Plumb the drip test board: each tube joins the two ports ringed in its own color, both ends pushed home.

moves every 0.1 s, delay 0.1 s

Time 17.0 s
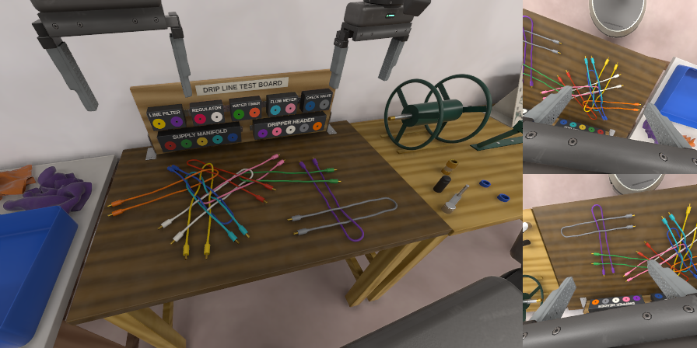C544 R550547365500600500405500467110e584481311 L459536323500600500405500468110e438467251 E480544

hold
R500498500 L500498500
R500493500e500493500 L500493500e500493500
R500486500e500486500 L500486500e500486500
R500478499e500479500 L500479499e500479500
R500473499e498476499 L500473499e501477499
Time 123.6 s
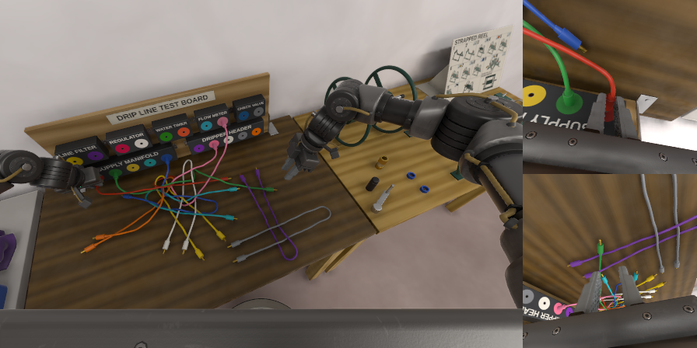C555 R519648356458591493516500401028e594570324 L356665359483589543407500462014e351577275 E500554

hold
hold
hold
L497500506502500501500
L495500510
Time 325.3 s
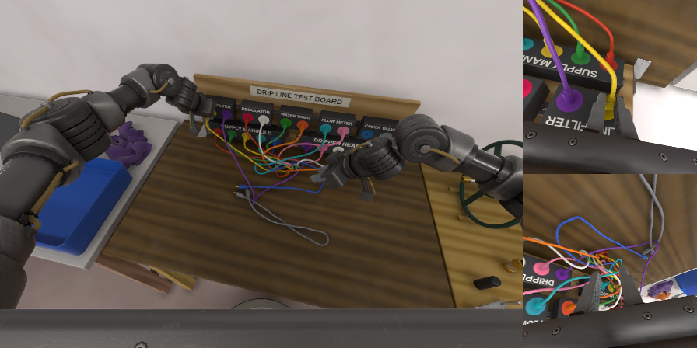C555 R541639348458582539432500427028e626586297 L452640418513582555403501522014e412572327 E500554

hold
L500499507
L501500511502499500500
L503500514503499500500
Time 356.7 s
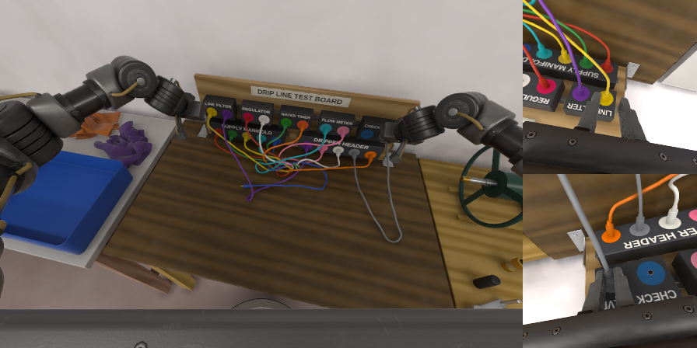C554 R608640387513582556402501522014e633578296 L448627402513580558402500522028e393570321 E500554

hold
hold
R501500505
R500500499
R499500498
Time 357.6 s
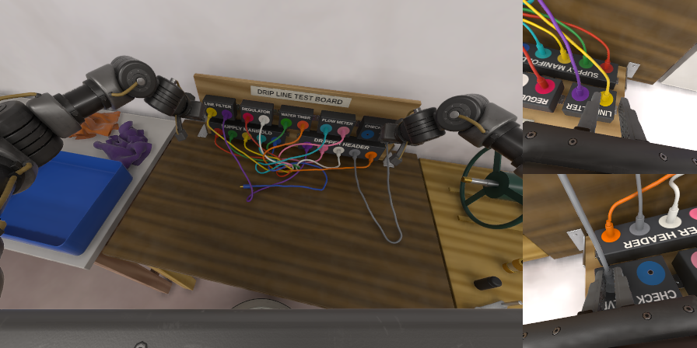C555 R607640385513581557403500522014e634578294 L448628401513580558402500522028e392570320 E500554

hold
hold
R500498498
R499492493
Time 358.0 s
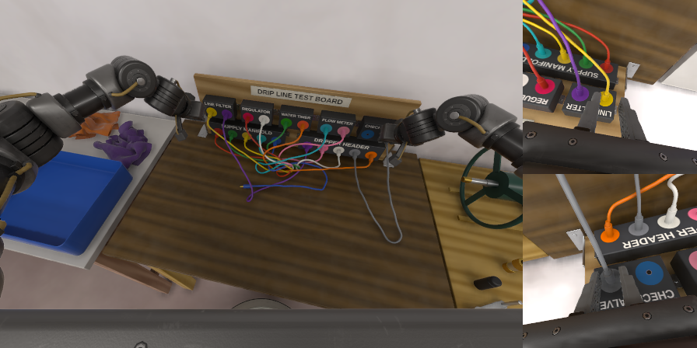C555 R607640385513581558403500522028e634578294 L448628401513580558402500522028e393570320 E500554

R497484485
R493477470500499500500
R487475458500498500500
R476481457500493500500
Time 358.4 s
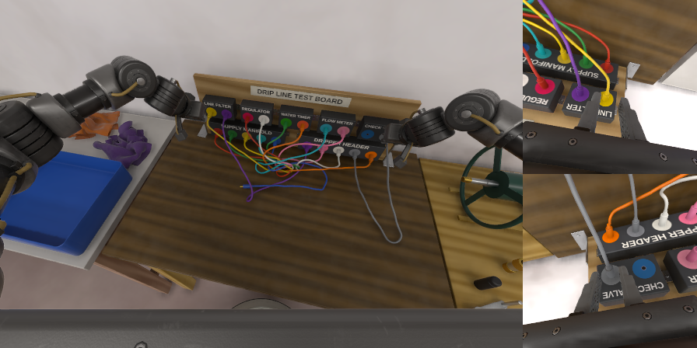C555 R605634377513581558402500522028e636576291 L448628401513580558402500522028e392570320 E500554

R464490464500487500500
R456501475500482500500e503501496
R453506483501479500500
R453509489501479500500
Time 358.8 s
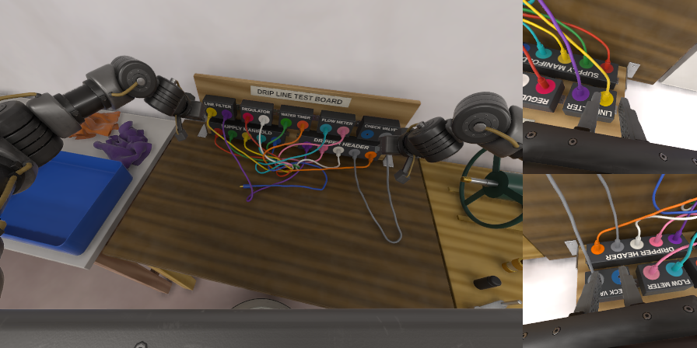C555 R589631364501580560400500501028e640575287 L448628401513580558402500522028e393570320 E500554

R453509489501479500500
R454508490501479501500
R453509490501478501500
R454509491501479501500
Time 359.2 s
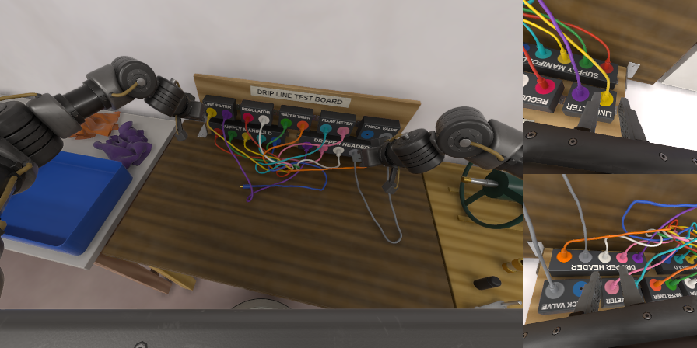C555 R574634361486579560403500477028e638579288 L448628401513580558402500522028e393570320 E500554

R454509490501479501500
R454508490501479501500
R454508489501479501500e487511509
R454509489501479501500e486511510
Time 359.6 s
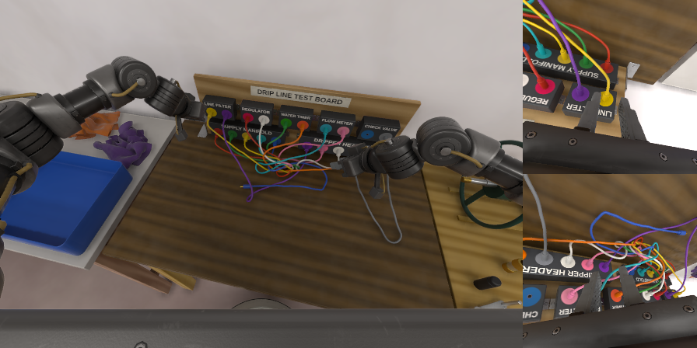C555 R554638357467578553415500448028e632585291 L448628401513580558402500522028e392570320 E500554

R454510490501479501500e484512511
R452514492501479502500e479516512
R450519495501480502500e475520513
R449526498502481502500e470523513
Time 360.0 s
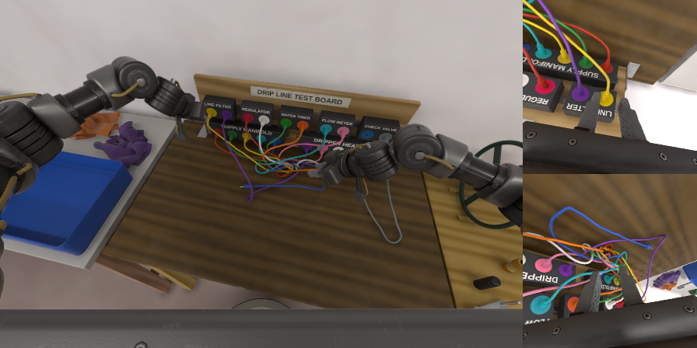C555 R536643354453577543432500427028e625591296 L448628401513580558402500522028e393570320 E500554

R449532500502483502506
R451535503502485502500
R453537504501487502500
R455538507501488502500
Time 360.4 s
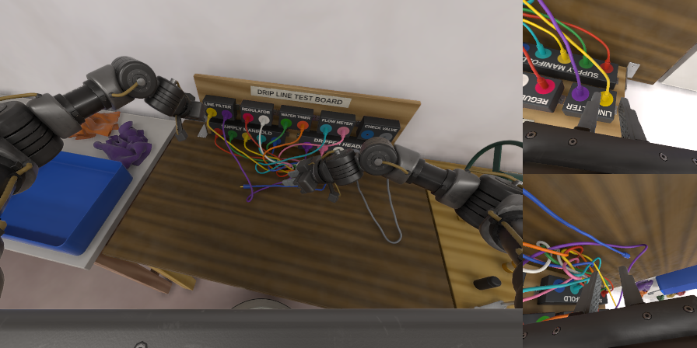C555 R516656355443575534449500414034e611601301 L448628401513580558402500522028e393570320 E500554

R456538508501490502500
R462533509501494501500
R470527509
R480519507500499500500
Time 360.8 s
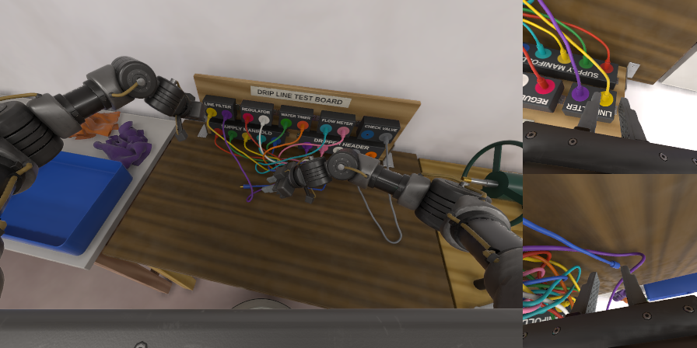C555 R501669358438573529458500409034e596607304 L448628401513580558402500522028e393570320 E500554

R488513505
R495506502
hold
R500500500
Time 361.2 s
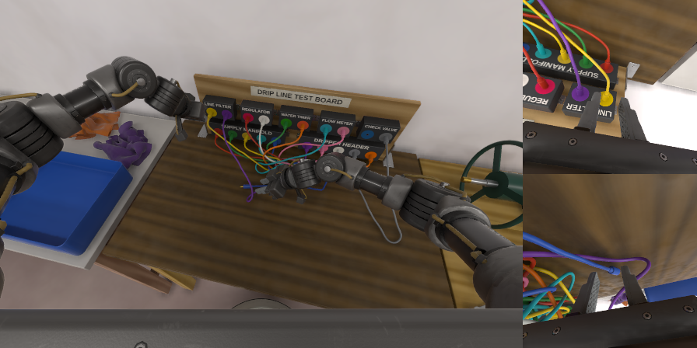C555 R498672359438573528459500409034e592609305 L448628401513580558402500522028e393570320 E500554

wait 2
R495500504500498499503
R490500507499495498500
R487502509499493497500
R489505507499494497500
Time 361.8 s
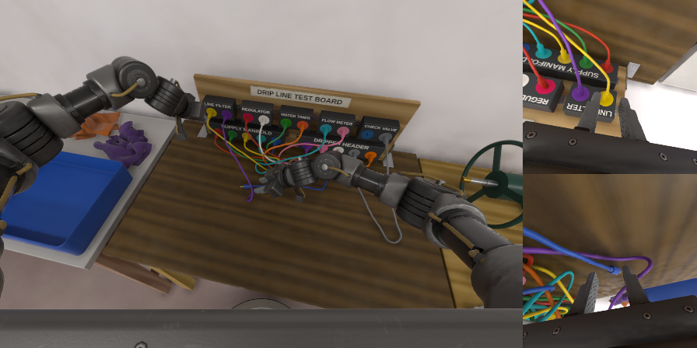C555 R495672361438574525462500407037e587607308 L448628401513580558402500522028e392570320 E500554

R493508504499496498500
R498508502
R500505500
hold
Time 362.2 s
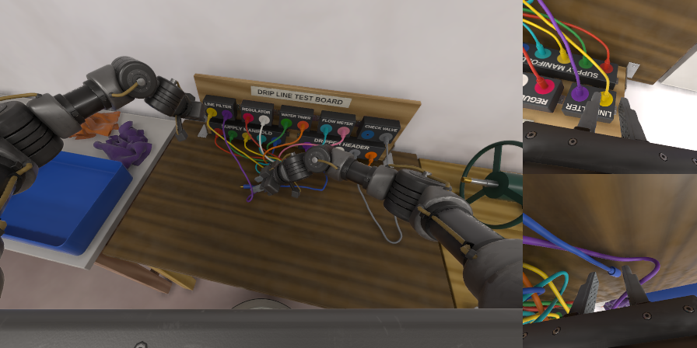C555 R493675363439576521467500406037e583606310 L448628401513580558402500522028e393570320 E500554

R497502500
R493503501
R490504501
R489504501
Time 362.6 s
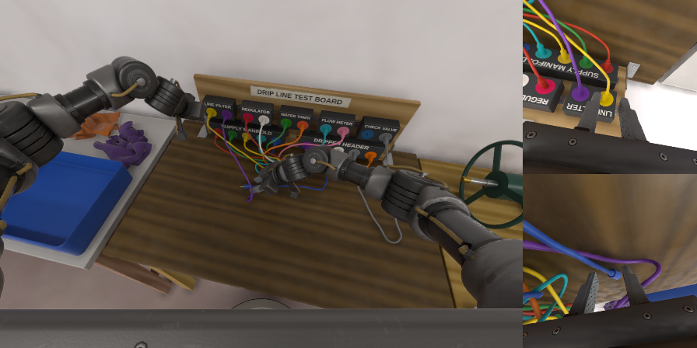C555 R492676363439576521467500406037e581607310 L448628401513580558402500522028e392570320 E500554

R489504500
R491503501
R494502501
hold
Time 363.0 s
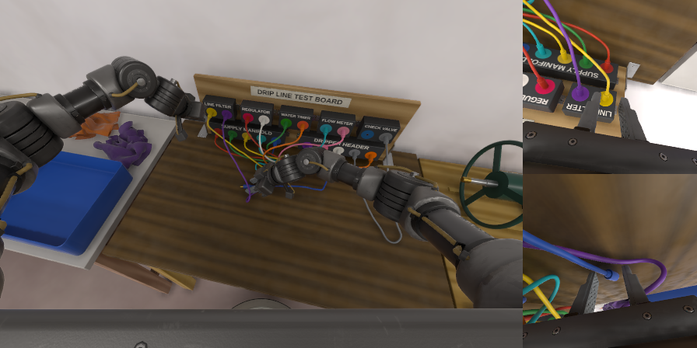C555 R488678363439576521467500406037e576607311 L448628401513580558402500522028e393570320 E500554

hold
hold
R499500500500502500500
R497500500500503500500
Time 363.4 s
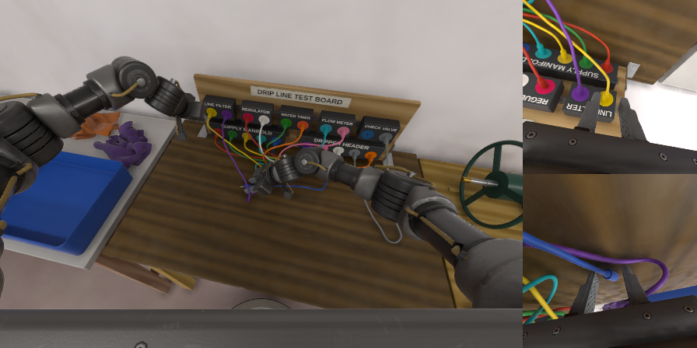C555 R487678363439576522466500406037e576607310 L448628401513580558402500522028e392570320 E500554

R496502500500503500500e498500500
R497503500500502500500
R499503500
hold
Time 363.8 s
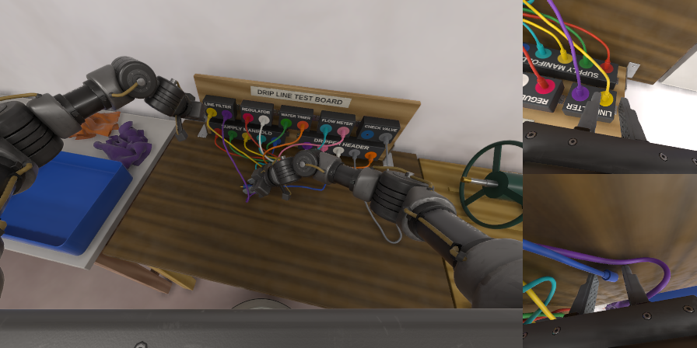C555 R486679364440576524463500407037e576608310 L448628401513580558402500522028e393570320 E500554

hold
R500501500500500500463
hold
hold
R499501499
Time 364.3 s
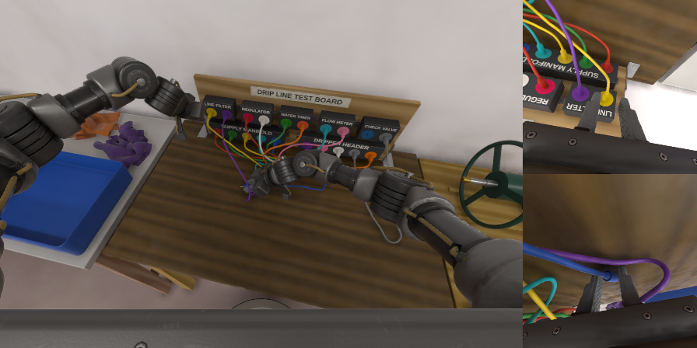C555 R486679364440576524463500407015e576608310 L448628401513580558402500522028e392570320 E500554

hold
hold
hold
hold
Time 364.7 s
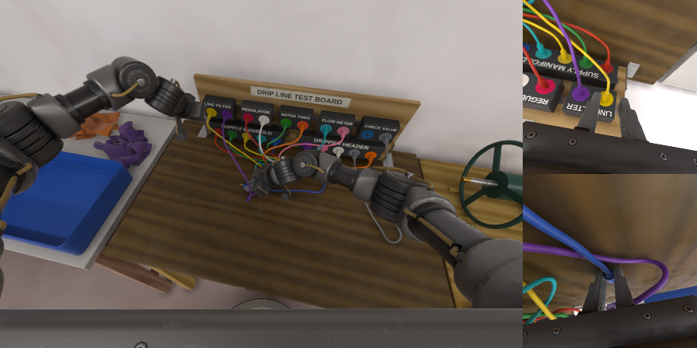C555 R486679364440576524463500407014e576608310 L448628401513580558402500522028e392570320 E500554

hold
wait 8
R509497494
R520493489
R534485482
